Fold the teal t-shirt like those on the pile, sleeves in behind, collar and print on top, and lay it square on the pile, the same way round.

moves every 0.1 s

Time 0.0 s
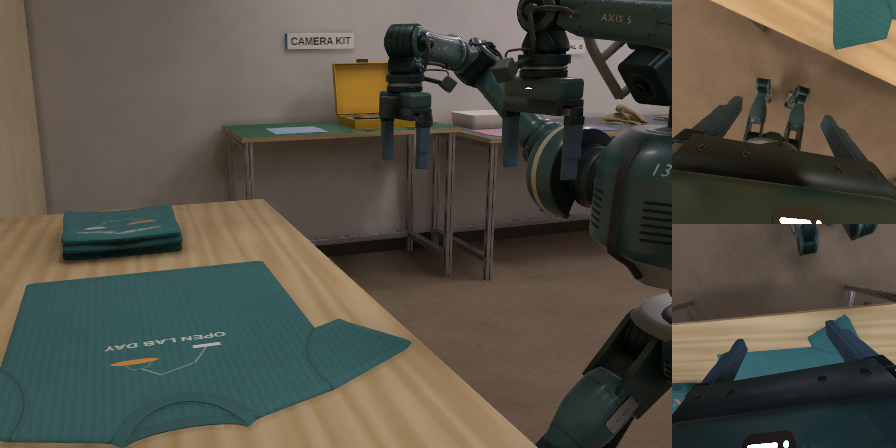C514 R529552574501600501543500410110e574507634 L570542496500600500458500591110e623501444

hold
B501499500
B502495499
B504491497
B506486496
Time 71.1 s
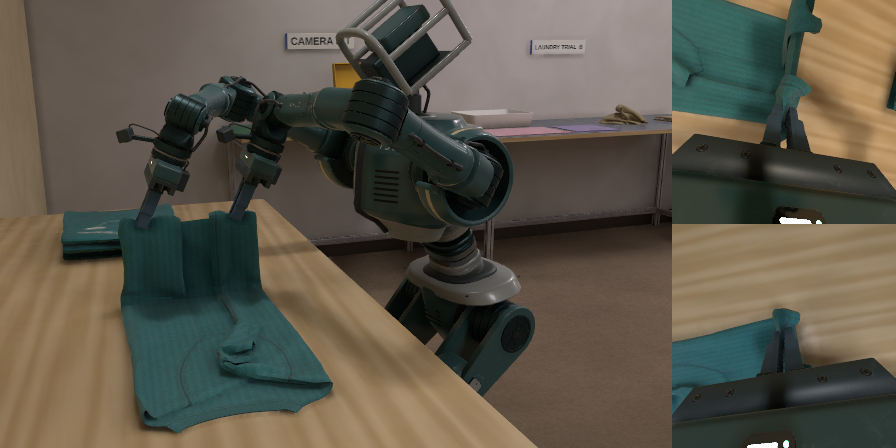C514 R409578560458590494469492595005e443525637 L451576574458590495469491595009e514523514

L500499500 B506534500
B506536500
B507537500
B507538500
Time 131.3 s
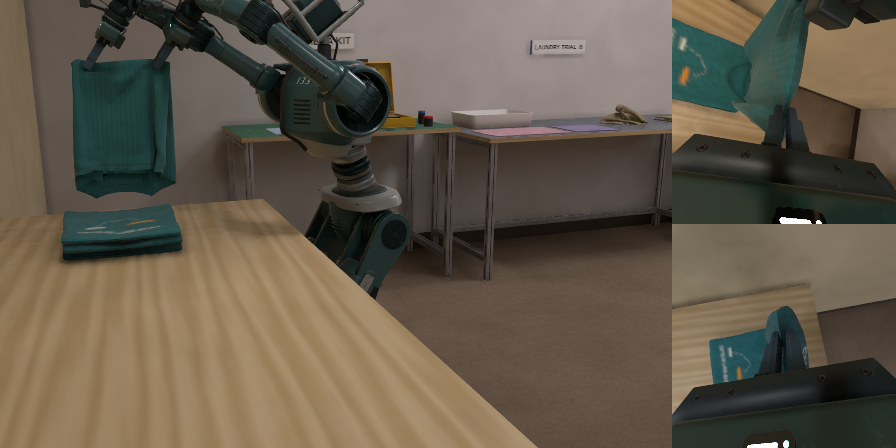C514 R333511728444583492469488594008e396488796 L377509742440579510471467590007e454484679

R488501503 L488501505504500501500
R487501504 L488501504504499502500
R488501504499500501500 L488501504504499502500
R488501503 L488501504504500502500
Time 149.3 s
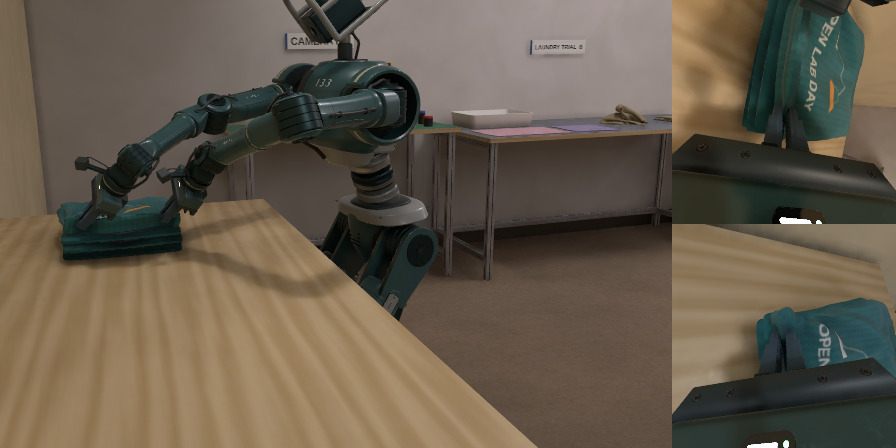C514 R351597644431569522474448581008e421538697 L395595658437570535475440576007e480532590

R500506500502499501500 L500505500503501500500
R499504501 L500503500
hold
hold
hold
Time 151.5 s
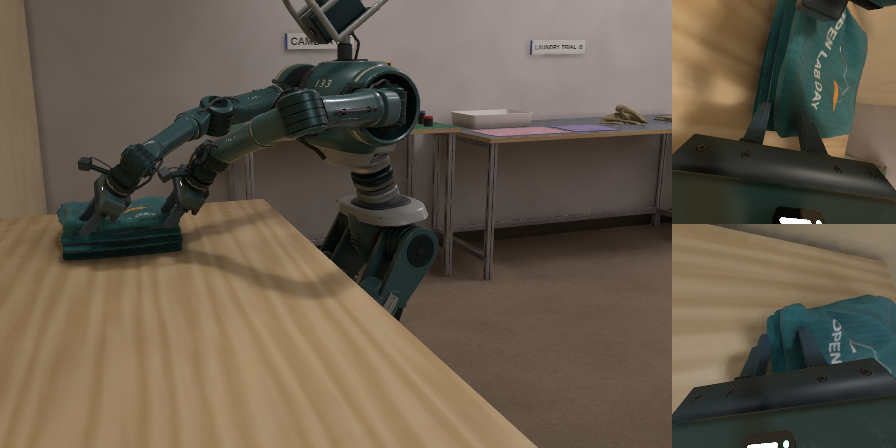C514 R354596640431570519473452583040e422539696 L397594655438571533475442578038e483529588

R509488499496499499500 L506489495496500499504
R509487500496499499500 L507488495497500499500
R508487501496500499509 L507488494497500499508
R509485502496500498500 L510487493496500498500
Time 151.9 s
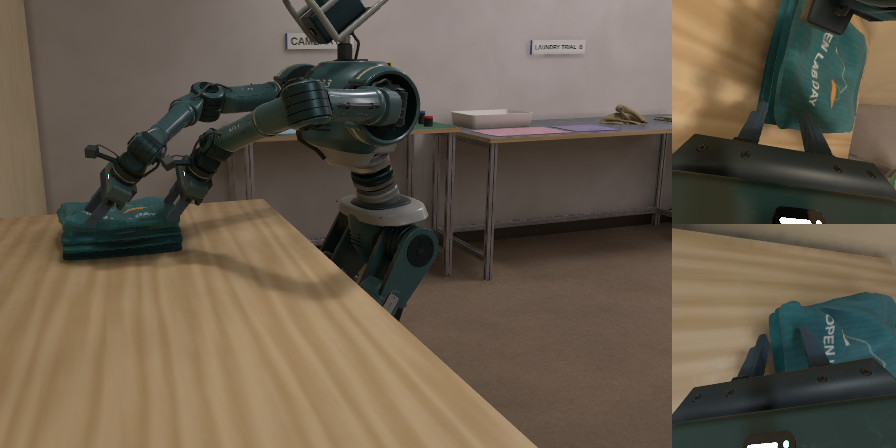C514 R358591640432572514472457586049e416530702 L400588652439574529474447581050e485524587

R511483504495500498508 L514486490494501497507
R513480506495501498500 L518485488494501496500e513477496
R514479508496501498507 L521484486494501496507e516479495
R515477509496500497500 L522483484494500496500e520483493
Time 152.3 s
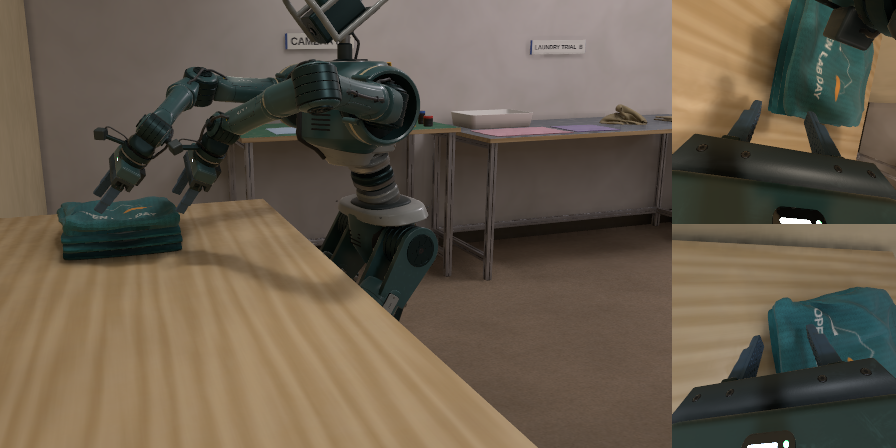C514 R363583642434575509471465589064e411521709 L408582647444579523473456585064e491516585

R515477510496500497508 L523483484494500496508e520486494
R515477511495500498500 L522484486494501496500e520486495
R514478511495500498504 L520485488495501496504e517486497
R513479512496500498500 L518487491495501496500
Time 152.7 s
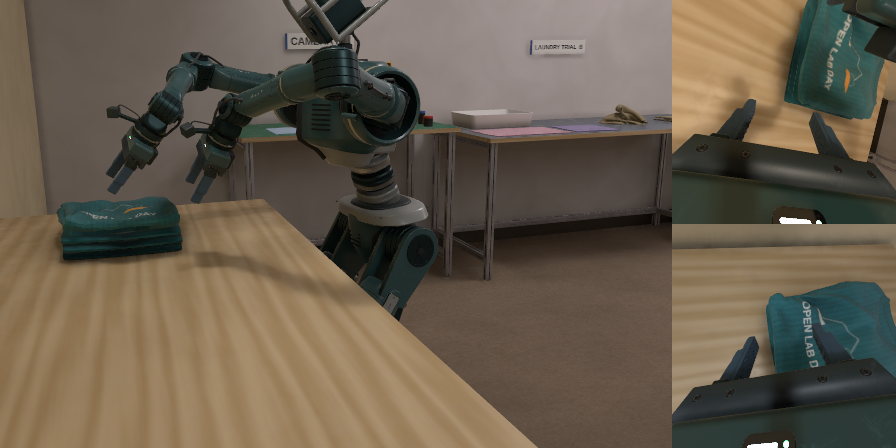C514 R370573647437578503470472591076e407512719 L418575641448584516471465589076e500510583

R512481513496501499505 L517488492496500497505
R512482515496500499500 L515488493496500498500
R511481517496500499505 L515488493496500498505
R510480519496500499500 L515488494497500497500
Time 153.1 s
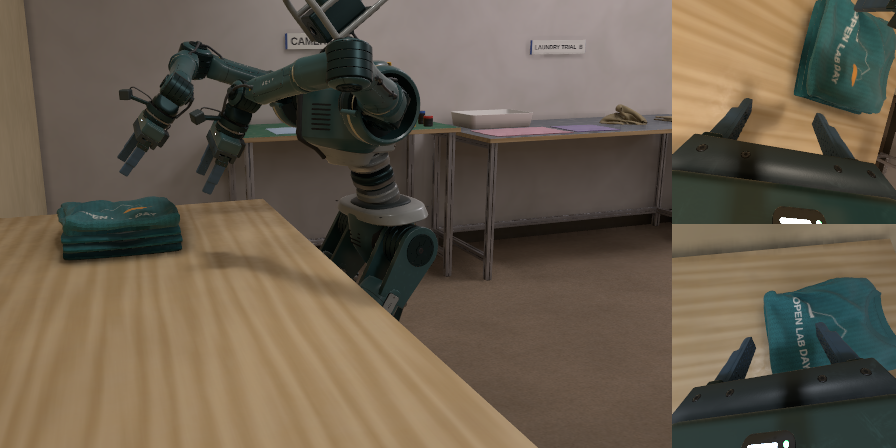C514 R375564653438578497470479593086e405505728 L425569637451587511471472591086e506506582

R510481521496500499505 L514489494497500497505
R509482523496500499500 L514489494496501497500
R509482524496500498505 L514490494496501497505
R508482526496500498500 L513490494496500498500
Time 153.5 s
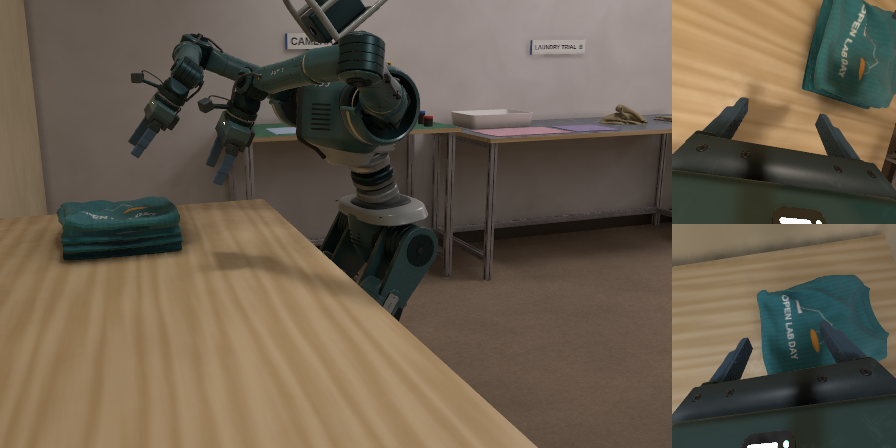C514 R380556663439579492469486594096e403500741 L431564634455589507470478593096e511504581

R507482528496500499504 L513490495496500498505
R507482530496500499500 L513490496497500497500
R507483532496500499505 L512491497497500497504
R506483533496500499500 L512492498496500497500
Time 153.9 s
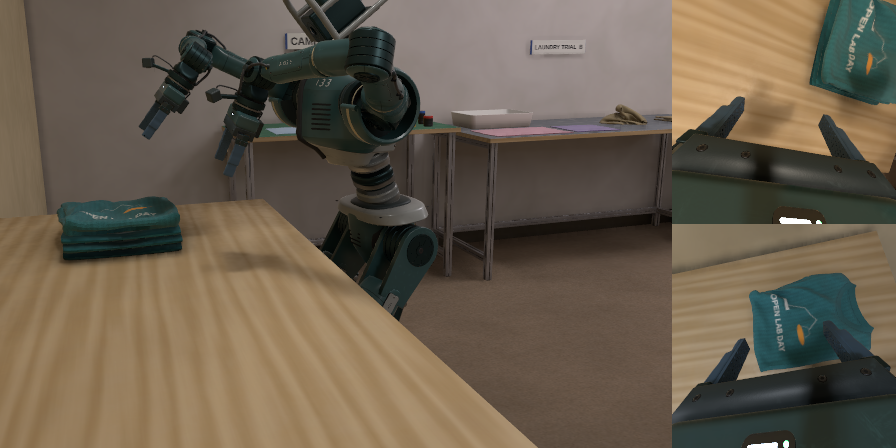C514 R383547676441579486469493595105e404498758 L437560633458591502470484594105e515502581

R506483534496501499505 L511492498496500497505
R505483535496501499500 L510493499496500497500
R504485533496500499500 L509494500496500498500
R503491521 L505496501e502494503
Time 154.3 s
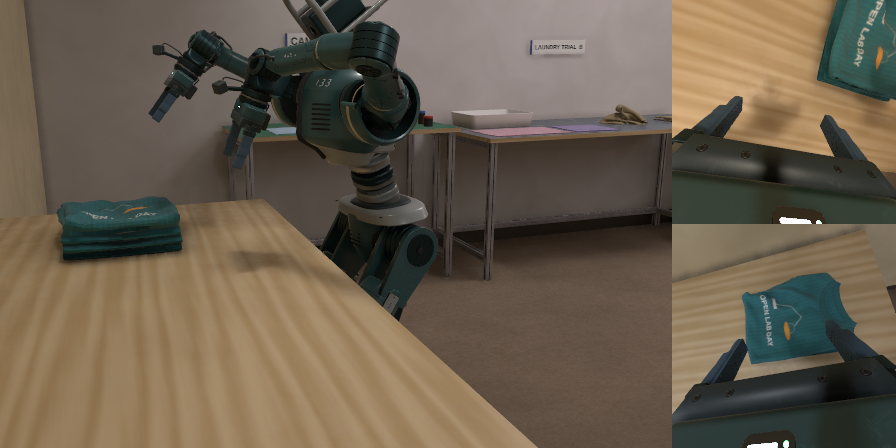C514 R385540691442579481469500595110e407499776 L442557632462592496469491595110e516500582

Le502496502
hold
L500501499
hold
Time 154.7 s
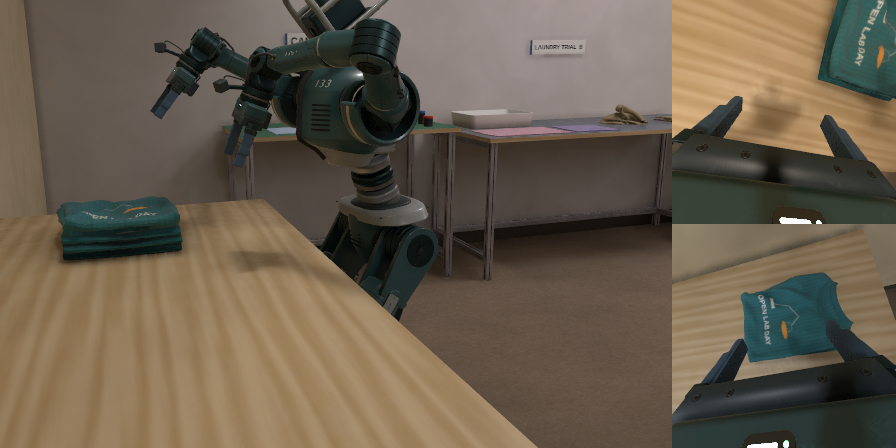C514 R386539693442579481469500595110e407499778 L442557632462592496469491595110e517499582

hold
hold
hold
hold
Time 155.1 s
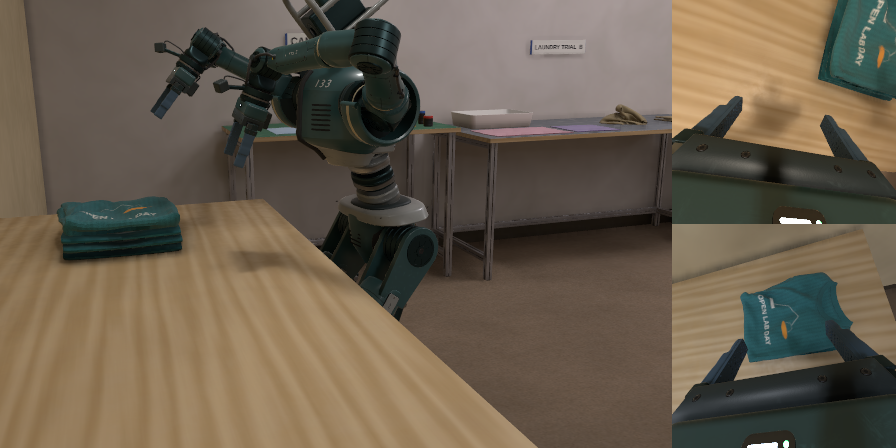C514 R386539693442579481469500595110e407499778 L442557632462592496469492595110e517499582

hold
hold
hold
hold
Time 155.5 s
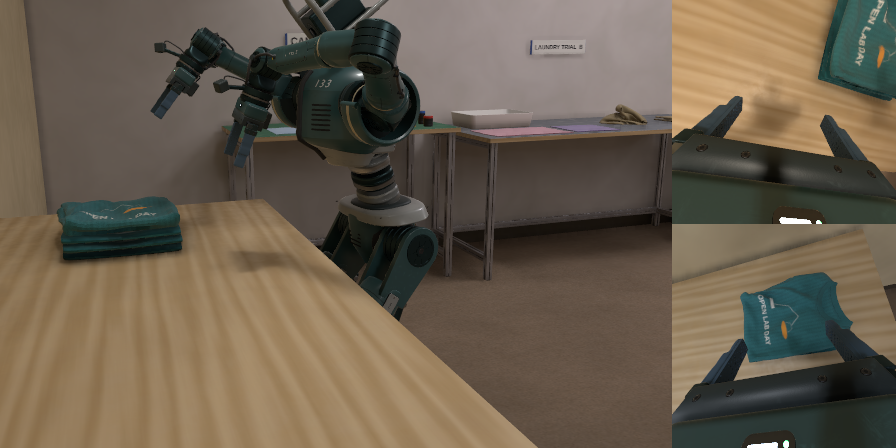C514 R386539693442579481469500595110e407499778 L442557632462592496469491595110e517499582

done
